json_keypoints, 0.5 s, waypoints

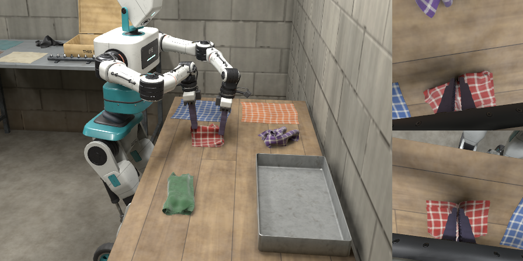R 382 -105 57, 12 2 -99, -19 98 0, 6. L 497 -75 30, -12 -2 -99, 18 -98 0, 12. Base. Camera 914 -1910 876, -25 88 -41, 96 28 0
{"right": {"points": [367.5, -108.2, 175.9, 384.5, -117.9, 56.8, 379.6, -92.4, 56.8]}, "left": {"points": [511.6, -72.5, 148.9, 500.0, -91.0, 29.8, 494.4, -59.5, 29.8]}, "base": [0.0, 0.0, 0.000]}

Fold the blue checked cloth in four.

{"right": {"points": [367.5, -108.2, 175.9, 384.6, -118.6, 56.8, 379.5, -91.7, 56.8]}, "left": {"points": [511.5, -72.4, 150.4, 499.5, -88.1, 31.3, 494.9, -62.5, 31.2]}, "base": [0.1, 0.0, 0.000]}
